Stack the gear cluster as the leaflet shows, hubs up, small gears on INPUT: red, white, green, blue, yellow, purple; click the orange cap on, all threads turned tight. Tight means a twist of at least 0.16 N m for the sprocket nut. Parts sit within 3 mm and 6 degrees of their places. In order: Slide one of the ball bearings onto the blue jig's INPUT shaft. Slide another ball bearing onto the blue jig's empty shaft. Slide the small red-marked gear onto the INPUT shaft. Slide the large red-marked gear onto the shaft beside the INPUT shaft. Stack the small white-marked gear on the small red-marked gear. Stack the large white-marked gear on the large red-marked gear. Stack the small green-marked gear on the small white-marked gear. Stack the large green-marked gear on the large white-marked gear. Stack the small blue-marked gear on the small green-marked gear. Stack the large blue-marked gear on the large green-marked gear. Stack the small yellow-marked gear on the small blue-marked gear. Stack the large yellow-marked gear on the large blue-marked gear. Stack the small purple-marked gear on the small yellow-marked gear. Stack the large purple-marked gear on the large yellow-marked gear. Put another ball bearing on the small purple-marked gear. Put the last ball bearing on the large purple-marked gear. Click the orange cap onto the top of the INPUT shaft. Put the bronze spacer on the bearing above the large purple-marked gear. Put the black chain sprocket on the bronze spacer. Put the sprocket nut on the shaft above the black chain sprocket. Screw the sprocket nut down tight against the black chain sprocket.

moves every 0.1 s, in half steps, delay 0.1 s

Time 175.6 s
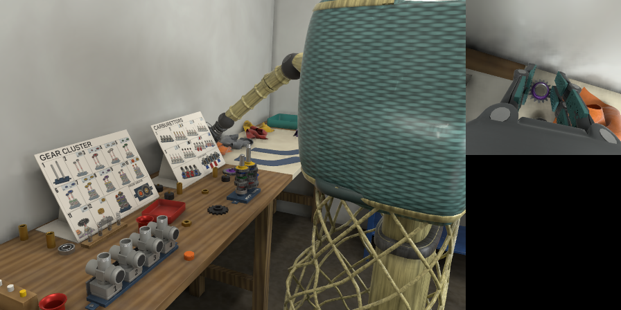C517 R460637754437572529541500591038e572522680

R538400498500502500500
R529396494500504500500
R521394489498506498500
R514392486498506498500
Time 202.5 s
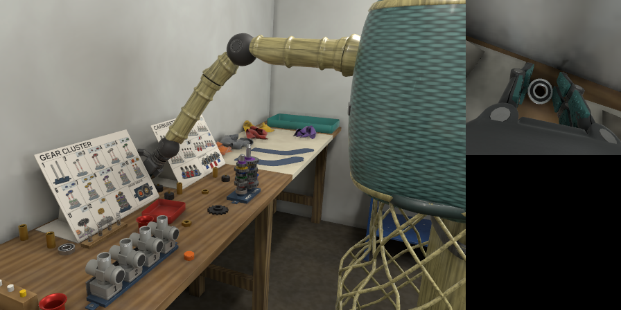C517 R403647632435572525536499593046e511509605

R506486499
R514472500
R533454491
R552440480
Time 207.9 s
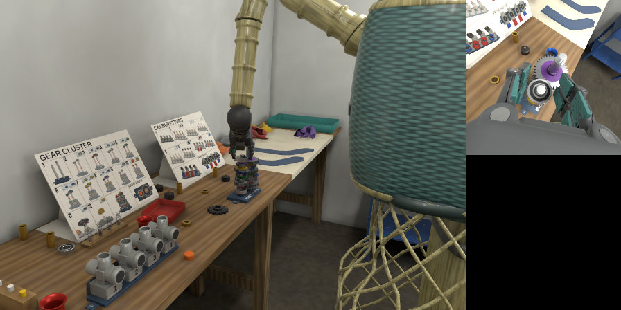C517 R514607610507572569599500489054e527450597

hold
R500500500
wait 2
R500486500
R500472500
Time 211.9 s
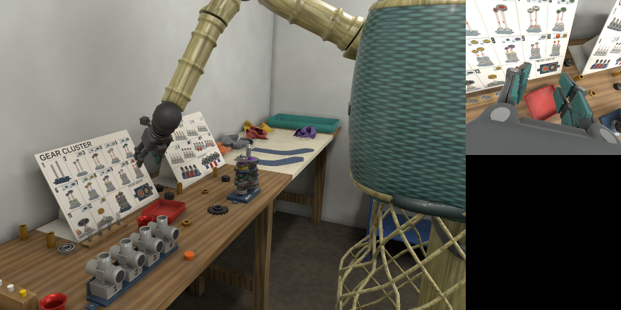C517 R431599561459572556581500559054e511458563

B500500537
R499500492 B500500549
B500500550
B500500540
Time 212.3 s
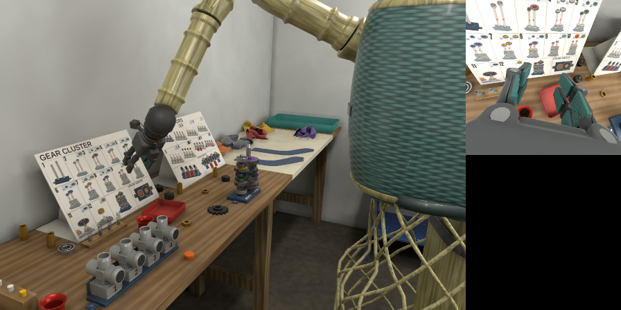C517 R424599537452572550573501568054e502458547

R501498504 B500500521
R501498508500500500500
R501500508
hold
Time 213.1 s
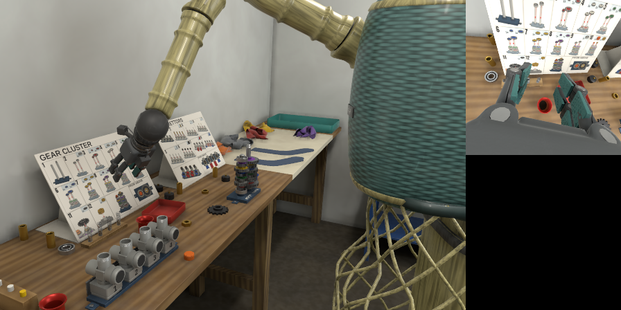C517 R422599526450572548569500572054e500458542

hold
hold
R491506493500498500500
R480514485500496500500
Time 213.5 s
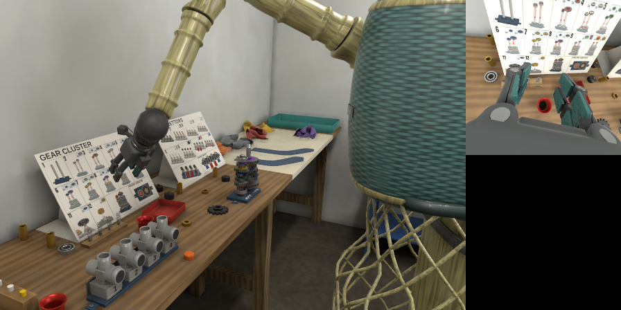C517 R422599526450572548569500572054e500459542

R461530471500492500500
R445542460500488500500
R432552450500484500500
R427556444500482500500
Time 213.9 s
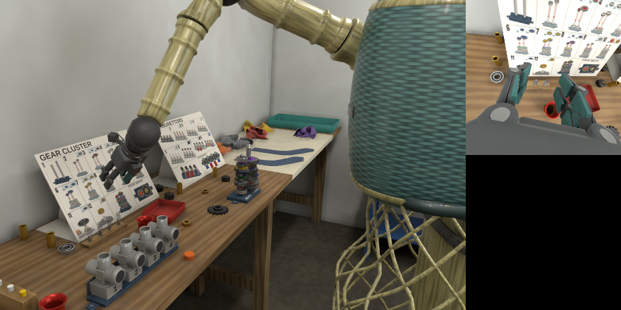C517 R412606519447572545564500577054e495470538

R425556445500482500500
R423556445500482502500
R423556445498482502500
R425558445498482502500
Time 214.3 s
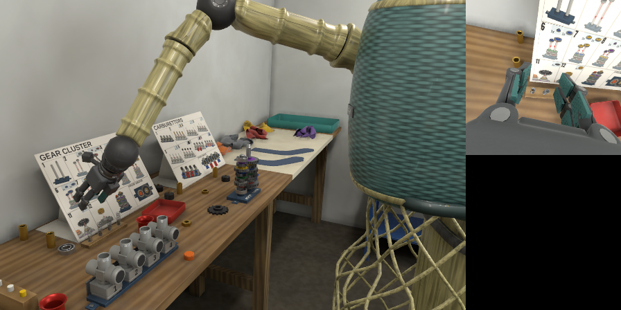C517 R395619508442572538555499584054e490488531

R434558451500484502500
R447560459500486502500
R463556471498490502500
R480550485498494502500
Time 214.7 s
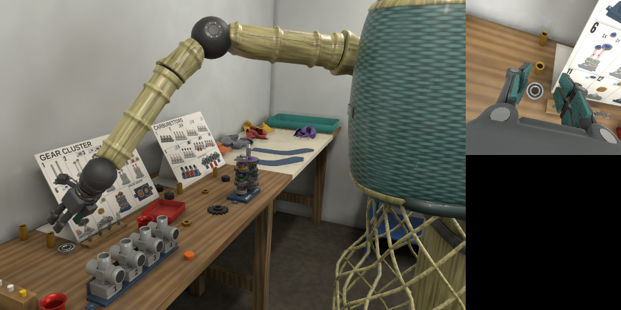C517 R382632498439572532546499589054e488507526

R491536493
R497522496
R500510498500498500500
R502504500
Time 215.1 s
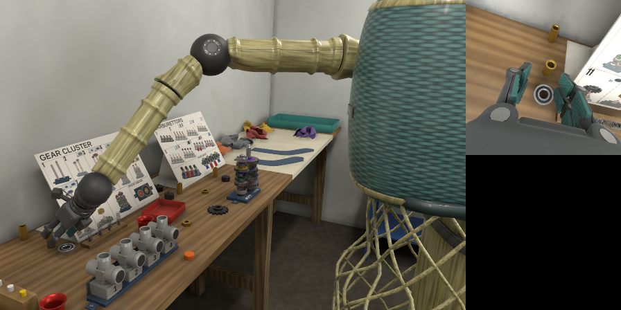C517 R380639497438572531544500590054e488513525

hold
hold
hold
R503502508
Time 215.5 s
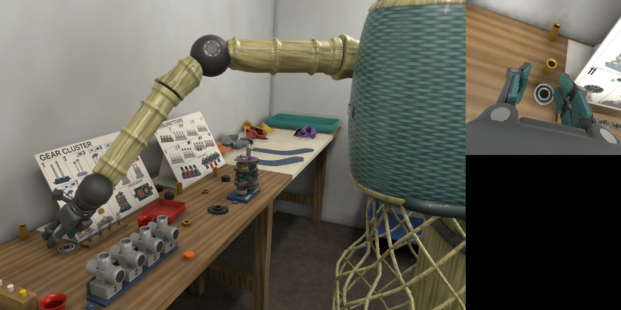C517 R380639497438572531544500590054e488513525

R506506515
R507520517
R506530513
R503532506
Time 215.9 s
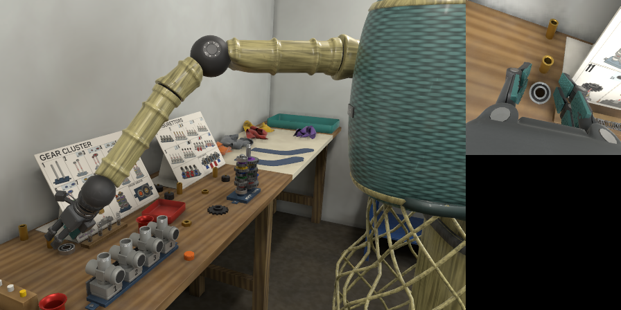C517 R381643500438572530544500590054e488515526

R500526502
R502516500500498500500
R500504500500496500460
R500500500500498500460
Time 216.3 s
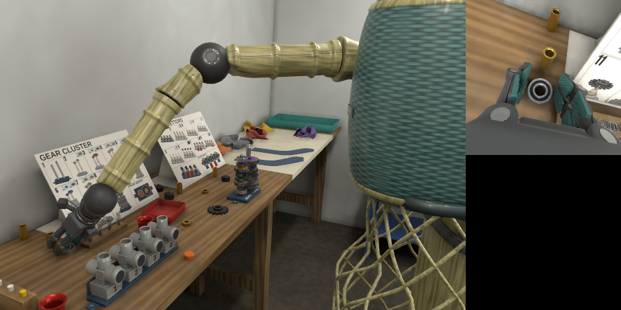C517 R381647500437572530542500591050e488518526

R500500500500502500460
R500500500500504500490
R500500500500502500490
R500500500500500500490
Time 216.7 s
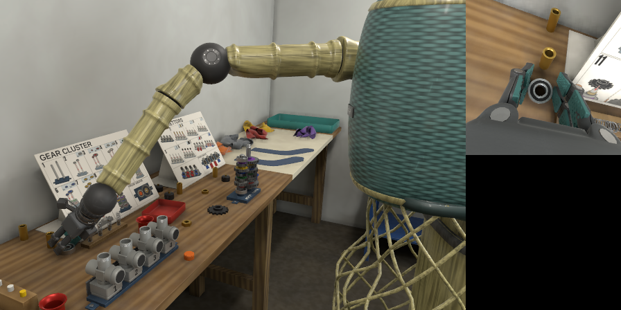C517 R381647500438572531544500590046e488518526

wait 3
R500486500
R500470500
R500442500
R504424501
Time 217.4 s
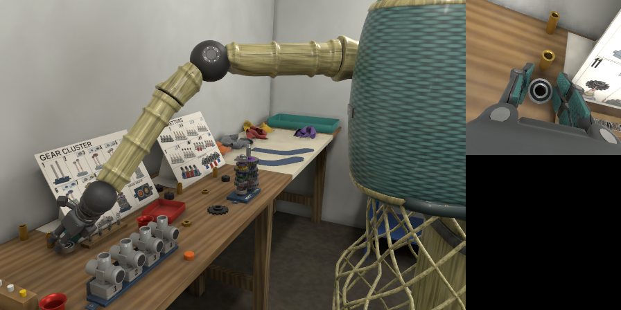C517 R381642500438572530544500590046e488512527

R514420510500504500500
R530434524500510500500
R553450543500516500500
R573464558500524500500e511424521
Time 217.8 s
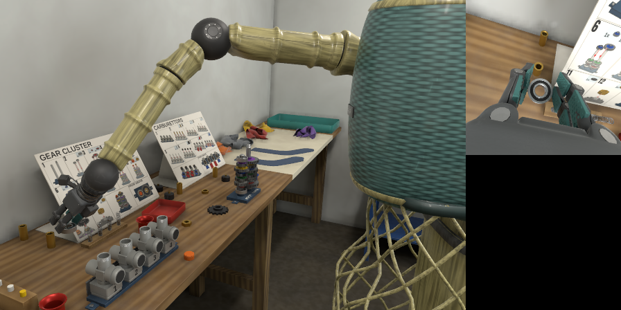C517 R386627503439572533548500588046e489496531

R585472568500528500500e511432521
R587476570502528498500
R587478570502528498500
R588478572502528498500
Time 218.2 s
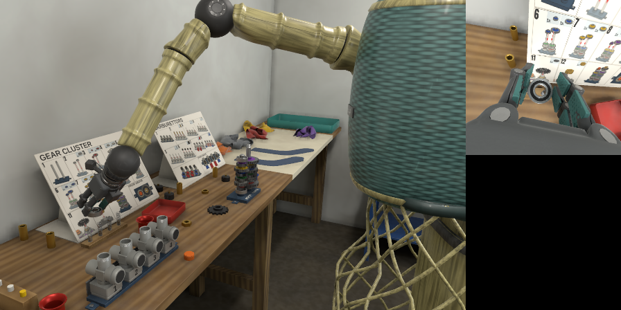C517 R404621517446572544563501577046e491481537

R590478571502528498500
R590478571502530500500
R587476570500530500500
R589478569500528498500
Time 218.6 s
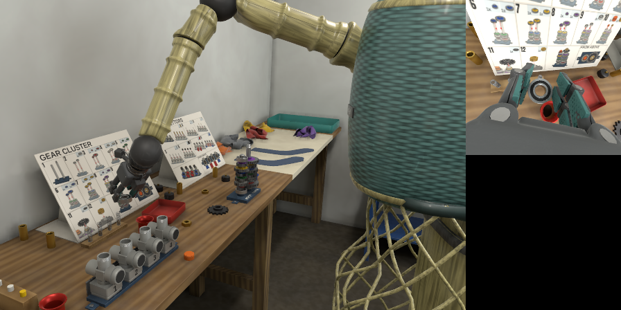C517 R423616533456572554578501563046e495471544

R589478569502528498500
R589478569502530500500
R587478570500530500500
R587476570502528498500
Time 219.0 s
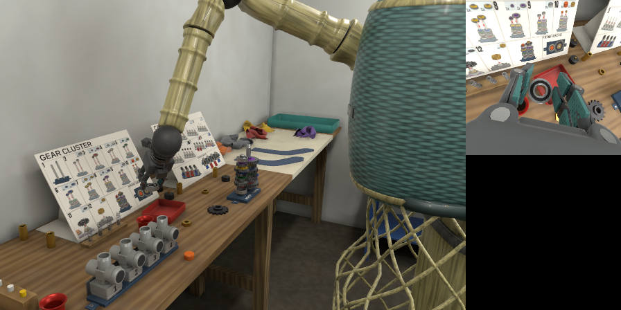C517 R442612547468572562589501546046e498462553

R590478571502528498500
R589478569500528500500
R589478569500528500500
R589476569502530498500
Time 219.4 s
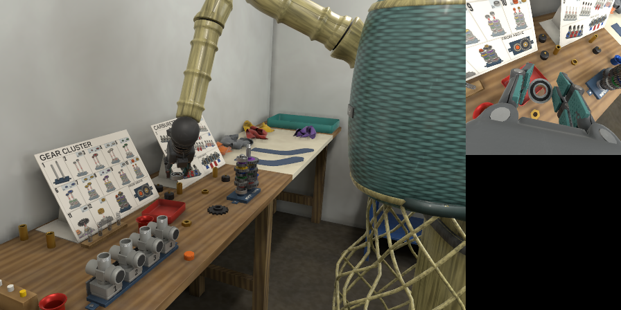C517 R461607562480572566596501527046e504455563

R589476567502530498500e527468543
R589478569502528498500
R589478569500528500500
R589476569500528500500
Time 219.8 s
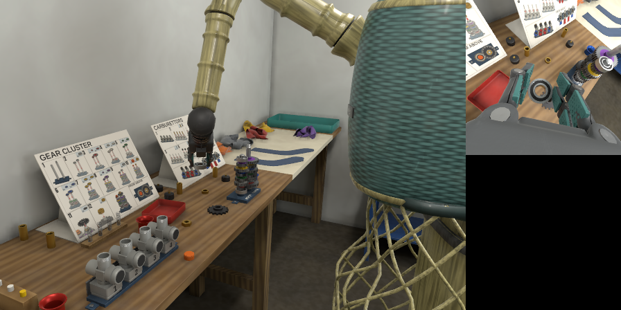C517 R480602577495572569600500507046e510448574

R589476569502528498500
R589478569502530498500
R589478567502530500500
R589476567500528500500
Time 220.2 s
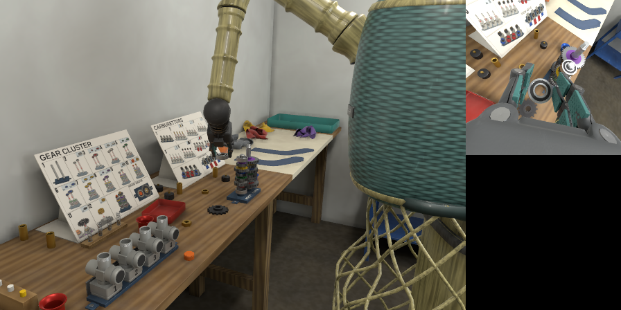C517 R499597592509572569599500486046e519442587

R587476566500526500500
R582478562502526500500
R573482556502524498500
R562484547502520498500
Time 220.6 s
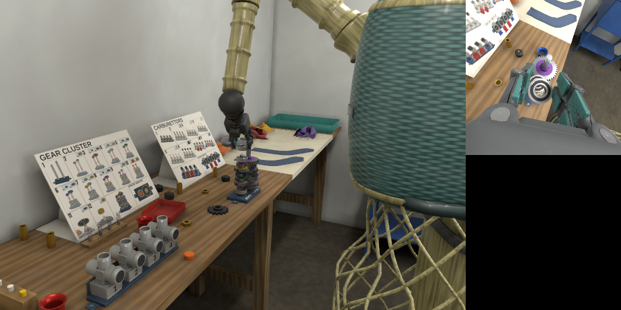C517 R518593606522572566595501468046e530437599

R550486537502516498500
R539488529500512500500
R525492518500508500500
R514496510
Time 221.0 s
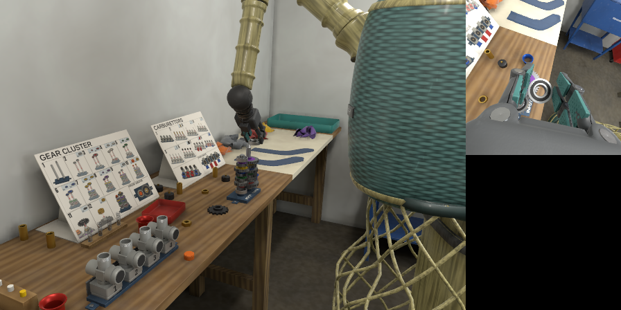C517 R528590613529572562591500458046e536434605

R505496503502502500500
R502498502
R502498500
hold
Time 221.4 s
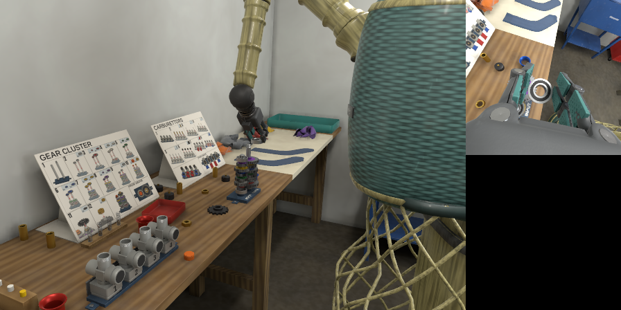C517 R529590614530572563590500456046e536434605

hold
hold
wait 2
R491498509
R481500521
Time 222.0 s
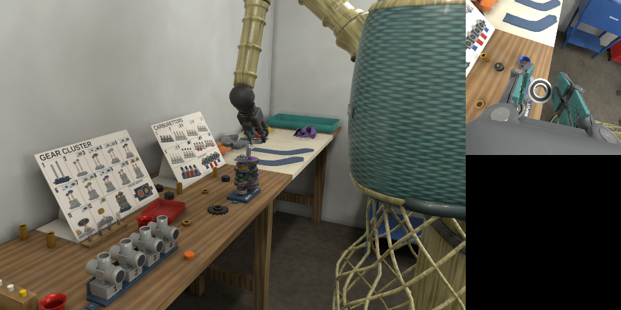C517 R529590615530572563590500457046e537434605

R469502533
R464506540
R472514530
R484524517500500500500
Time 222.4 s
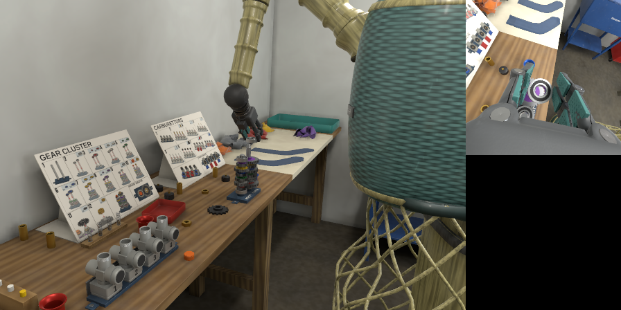C517 R522591622531572562590500456046e536436608

R493524505
R498520498
R500518498
R502520498
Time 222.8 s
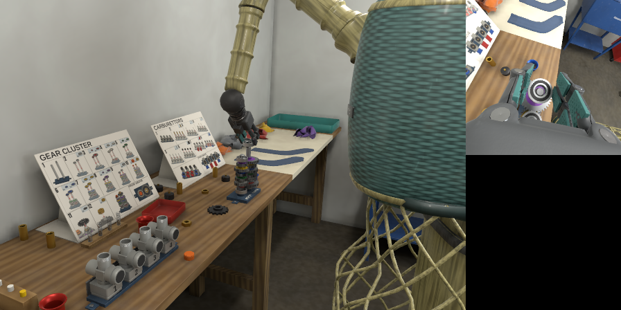C517 R521596623531572563590500456046e533441609

R502532498
R500542498
R500540498
R500530500
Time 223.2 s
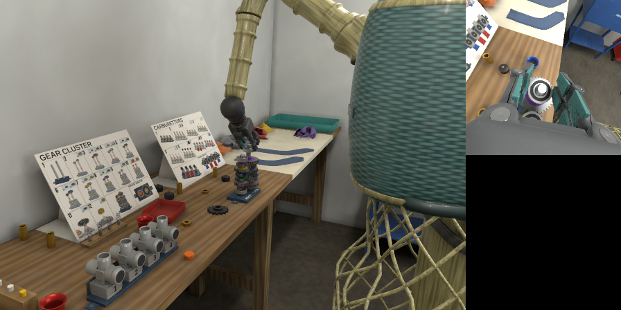C517 R521604623531572563590500456046e527447609

R500516500
R500506500500500500510
R500502498500500500508
hold
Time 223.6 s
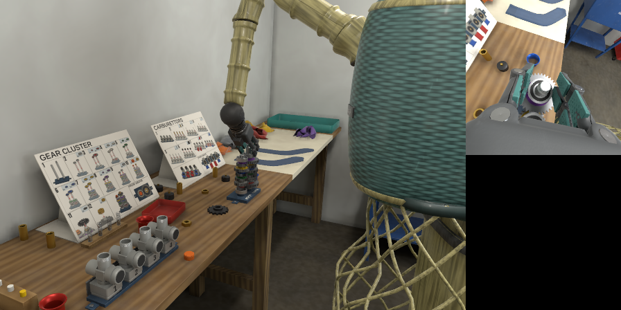C517 R521607623531572563590500456052e526450609

hold
hold
hold
R500486500
R500472498
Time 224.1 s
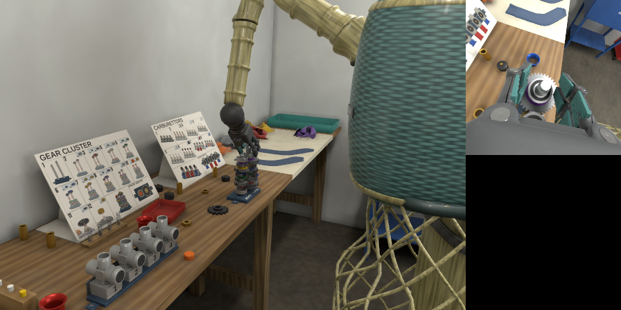C517 R521606623531572562590500456054e526449609

R499452492498502502500
R497440480498506502500
R490450459494512503500
R481474438490518503490
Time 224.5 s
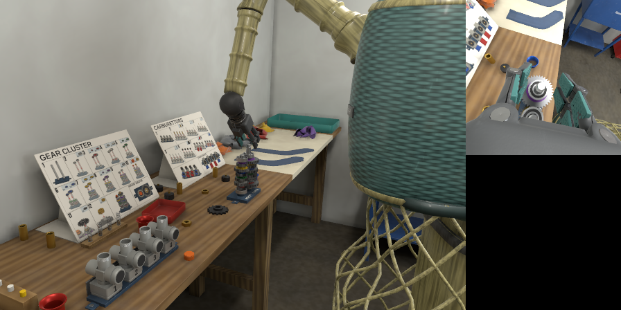C517 R520596619532574559588500452054e533440609

R472500419489526506500
R468520406487530508500
R467530400487530510500
R466534398488530512500
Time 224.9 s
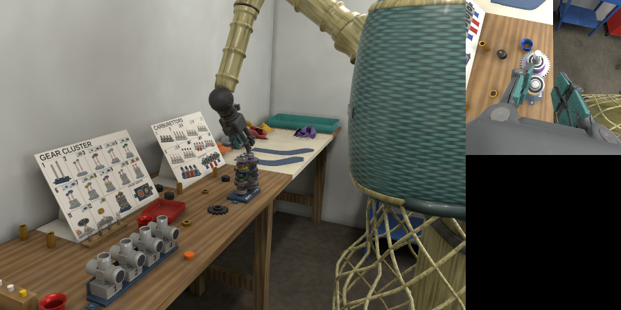C517 R513598600538581545576500435044e530443608

R468536398488532512500
R469540400488532512500
R469542402488530512500
R467542402488530514500
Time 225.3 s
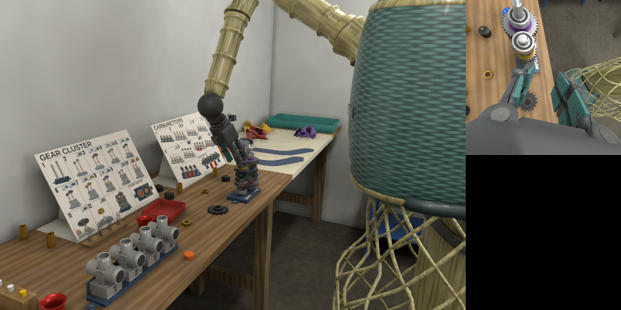C517 R506606578539587530560501420044e522451605

R469540402488530516500
R469540400490530516500
R469540400490530516500e460528460
R467542400492530515500
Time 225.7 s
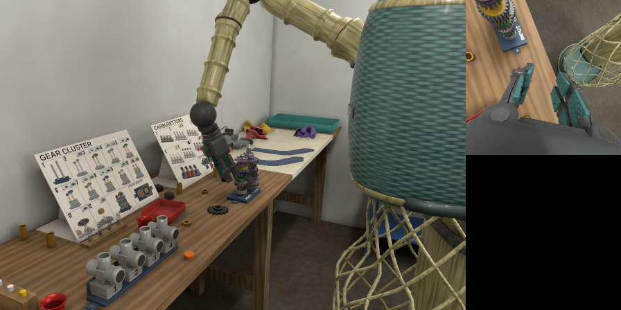C517 R499615557534592516541501409044e514458598

R467542402492530517500
R469542402492530517500
R467540402494532517500
R467540402496532517500
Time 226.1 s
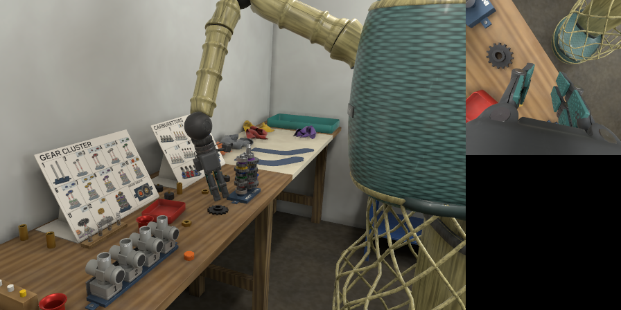C517 R492623536526596506519501402044e505463585

R469540400497530519500e464512396
R467540400497530519500e468508381
R469540402499530518500e472508369
R469540404498530516500e477510358
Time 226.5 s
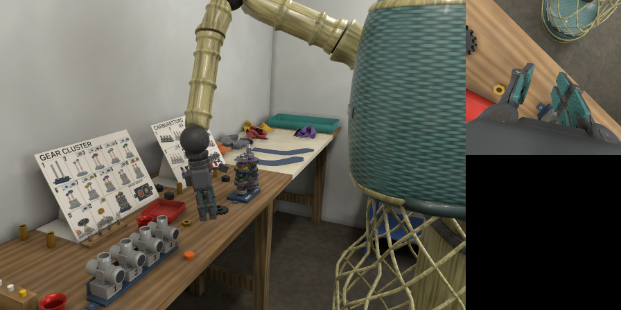C517 R485632515514599500497501400044e498466560

R470538409500528516500e486508354
R471534417502524516500e495510359
R478528433502520512500e502510378
R484522448500516510500e505508402
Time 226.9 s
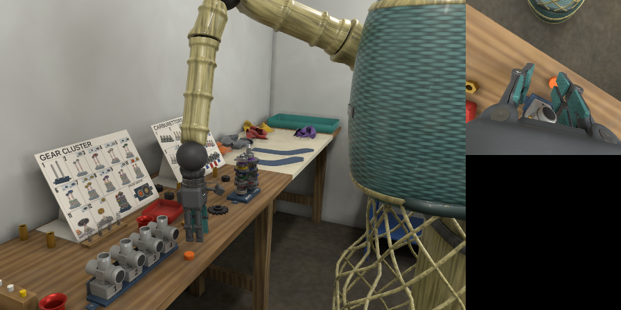C517 R478639498504600500478501402044e496468532

R491516467499510508500
R493508483501506504500
R497502492
R499502496
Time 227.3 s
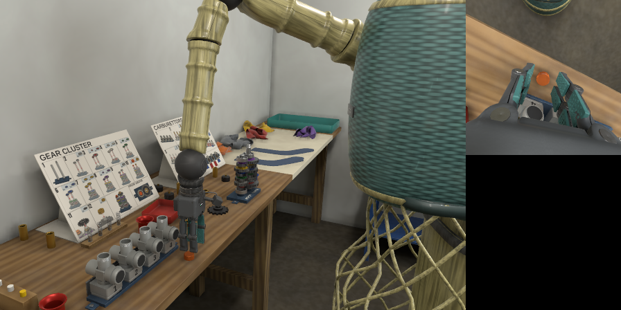C517 R477641493501600500473500404044e497469523

hold
hold
hold
R494504501500502502500
R490512501
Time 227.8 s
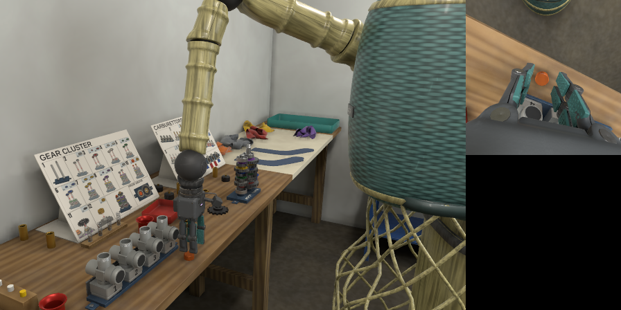C517 R476641493500600500472500404044e497469522

R490526500
R492536501
R494532501
R500520500
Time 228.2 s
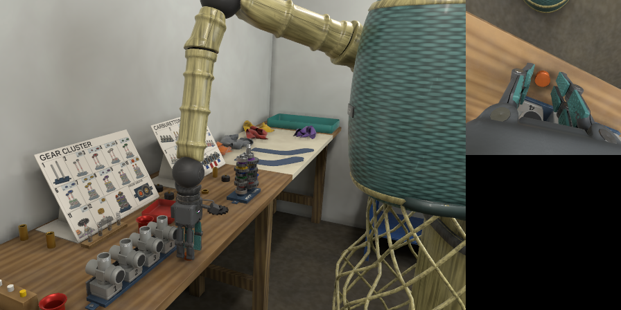C517 R474648493500600500472500404044e495476522

R500510500500498502500
R502506500500496500460
R500502498500498500460
R498500500500502500460
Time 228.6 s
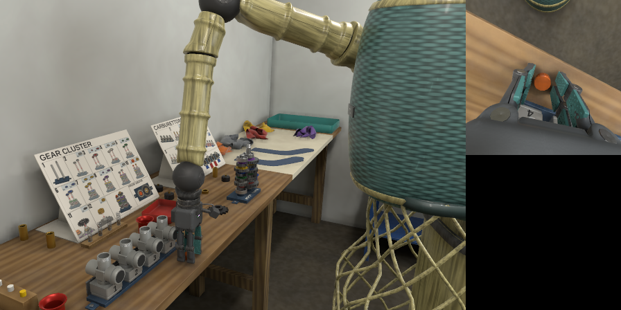C517 R474649493500600500474500404028e495477521

hold
R502500500500502500500
hold
hold
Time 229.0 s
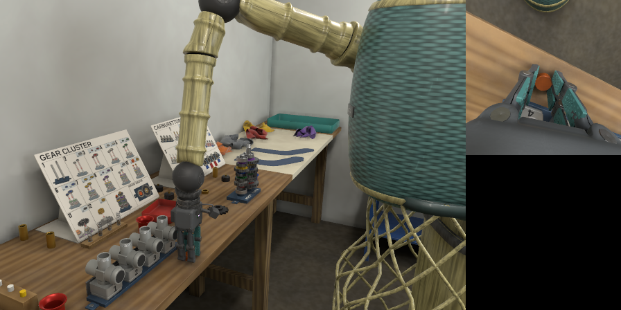C517 R474650493500600500472500404027e495477520

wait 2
R500488500
R500472500
R500446500
R500424502
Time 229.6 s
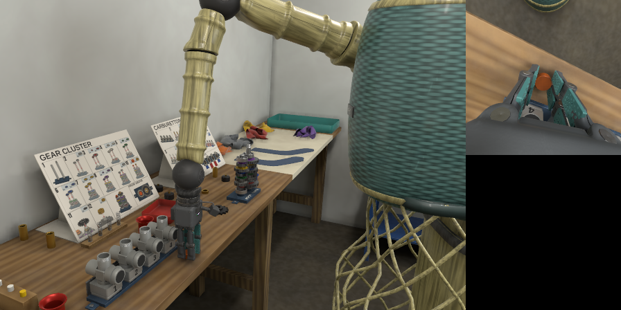C517 R474645493500600500472500404027e496471523

R503408504
R506404511e529422546
R510418529500502500500e531428546
R520436552500506498500e528440552
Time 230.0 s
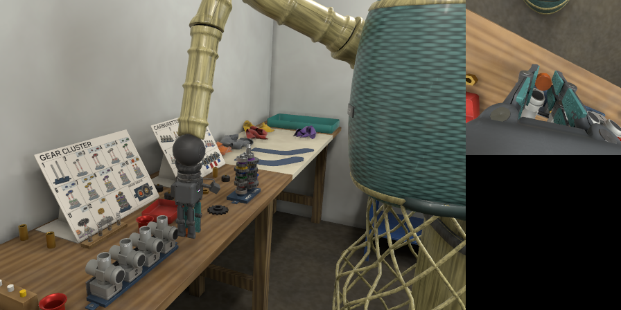C517 R475626495499600500472500404027e502455531

R529456574500508498500e524450553
R536470592500508500500e522456551
R539478597500508500500e521462547
R539478595502508500500
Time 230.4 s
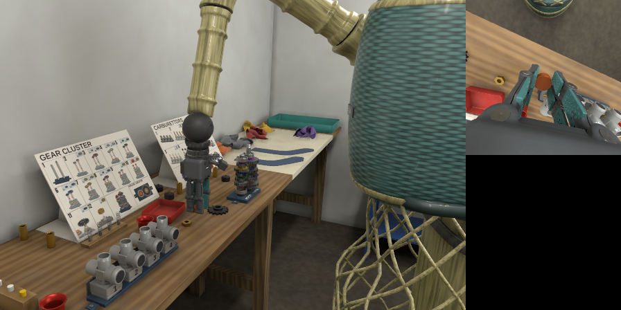C517 R482617512499600499467499406027e508444542

R539478595502508498500
R537478596502510498500
R537480598502510500500
R539480597502508500500
